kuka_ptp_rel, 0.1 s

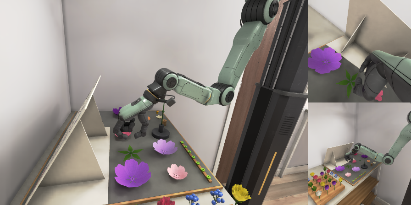R joints -37 14 95 -9 -73 14, 560 344 77, 0 0 -100, 93 38 0, 10, tips 22 36 129, 24 77 131, 8 52 89, -14 48 80. Torso joints 754. Base. Camera 437 836 391, 9 -95 -31, -99 -13 9

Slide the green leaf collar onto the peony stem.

PTP_REL {A1 -0.07, A2 -0.27, A3 -0.80, A4 -0.12, A5 1.07, A6 0.25}
